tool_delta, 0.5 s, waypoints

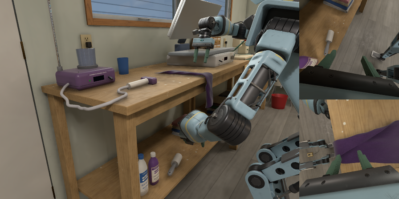R 279 124 1150, -22 94 -26, -79 -1 61, 51. L 215 533 959, 28 78 56, 89 1 -46, 78. Camera 1064, -1 28 96, 100 4 0

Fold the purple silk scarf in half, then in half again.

R501545497504482466507 L500500500
